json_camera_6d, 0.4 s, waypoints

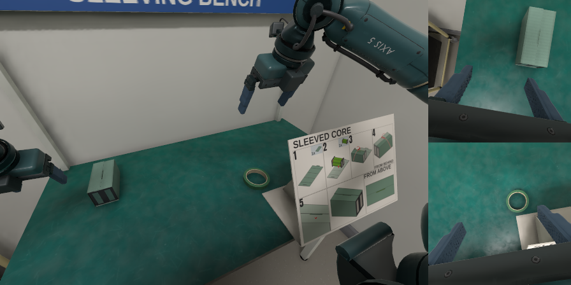R 123 -96 427, -15 54 83, 92 -23 31, 109. L -424 98 418, -21 51 84, 94 -14 32, 80. Base. Head -22 36. Camera 1273, 0 -81 -59
{"right": {"position": [0.123, -0.096, 0.427], "rotation": [-0.354, -0.810, 0.466, 0.924, -0.225, 0.311], "gripper": 0.109}, "left": {"position": [-0.424, 0.098, 0.418], "rotation": [-0.281, -0.850, 0.445, 0.936, -0.141, 0.321], "gripper": 0.080}, "base": [0.000, 0.000, 0.000], "head": [-0.387, 0.625]}

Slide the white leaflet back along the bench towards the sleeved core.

{"right": {"position": [0.123, -0.096, 0.427], "rotation": [-0.354, -0.810, 0.466, 0.924, -0.225, 0.311], "gripper": 0.109}, "left": {"position": [-0.402, 0.099, 0.418], "rotation": [-0.352, -0.803, 0.480, 0.918, -0.197, 0.343], "gripper": 0.080}, "base": [0.000, 0.000, 0.000], "head": [-0.388, 0.625]}
